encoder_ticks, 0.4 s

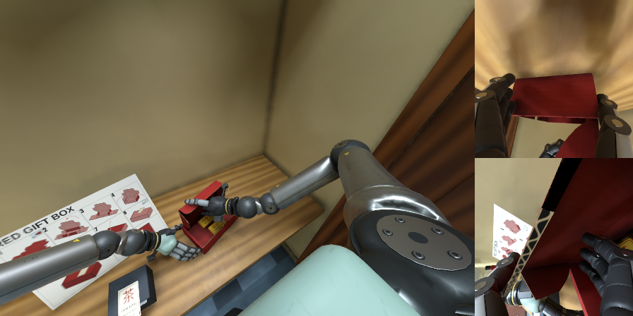R joints 69 57 -122 117 25 -22 -139, 542 -106 944, 70 58 -42, -4 -56 -83, 86, tips 0 -59 144, 23 48 147, 0 46 147, -23 46 147. L joints 77 29 -121 92 -17 6 -28, 487 -19 828, 1 -64 -77, 100 3 0, 122, tips 0 71 147, 23 -63 149, 0 -68 149, -23 -66 149. Torso joints 814. Base. Camera 124 -45 1549, 64 -39 -66, -52 -86 0
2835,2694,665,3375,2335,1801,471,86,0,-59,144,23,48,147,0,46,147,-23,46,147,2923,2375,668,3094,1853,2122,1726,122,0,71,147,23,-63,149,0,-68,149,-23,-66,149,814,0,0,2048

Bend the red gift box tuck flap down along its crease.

2844,2683,653,3367,2318,1791,493,83,0,-49,146,23,52,147,0,52,147,-23,51,147,2923,2374,667,3096,1852,2122,1725,102,0,55,150,23,-59,149,0,-63,149,-23,-60,149,814,0,0,2048
